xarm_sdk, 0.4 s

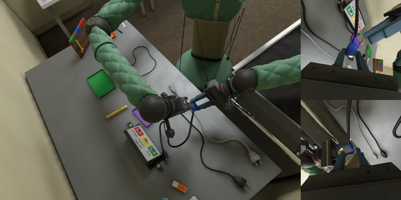R 807 61 190, -50 39 -77, 33 -74 -59, 34. L 758 86 144, 37 -73 -58, -22 -67 71, 33. Camera 1122 140 885, -39 -29 -87, -35 93 -16
right.set_servo_cartesian([806.5, 61.0, 190.3, -142.6, 13.8, 34.6])
right.set_gripper_position(263)
left.set_servo_cartesian([758.2, 86.1, 144.4, 129.2, -24.0, 8.7])
left.set_gripper_position(254)

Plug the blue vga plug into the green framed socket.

right.set_servo_cartesian([798.4, 66.6, 177.7, -142.4, 13.8, 34.9])
left.set_servo_cartesian([758.2, 86.1, 144.7, 129.0, -24.2, 8.7])
left.set_gripper_position(179)
